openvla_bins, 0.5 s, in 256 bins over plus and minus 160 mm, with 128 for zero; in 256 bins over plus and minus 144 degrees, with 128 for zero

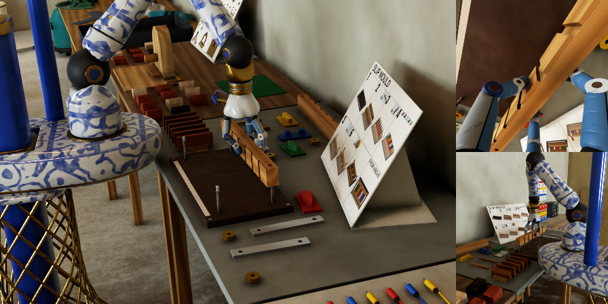R 42 -10 1859, 7 93 37, 96 -16 23, 58, tips 0 -12 147, 40 29 147, -40 29 147. Base. Camera 1638, -7 -93 -37

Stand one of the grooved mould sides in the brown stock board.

129 131 123 128 128 128 76 128 128 128 128 128 128 128 128 128 128 128 128
